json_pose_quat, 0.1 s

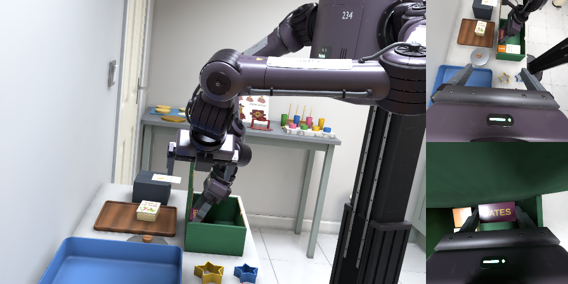R 387 -153 46, 40 -14 -90, -32 -95 0, 78. L 492 102 258, -19 -64 -74, -96 29 -1, 110. Base. Camera 816 956 547, -37 -90 -23, -93 35 12
{"right": {"position": [0.387, -0.153, 0.046], "rotation": [0.036, 0.963, -0.156, 0.215], "gripper": 0.078}, "left": {"position": [0.492, 0.102, 0.258], "rotation": [0.285, 0.557, -0.749, 0.217], "gripper": 0.110}, "base": [0.000, 0.000, 0.000]}

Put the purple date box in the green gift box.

{"right": {"position": [0.387, -0.153, 0.035], "rotation": [0.036, 0.963, -0.157, 0.215], "gripper": 0.075}}
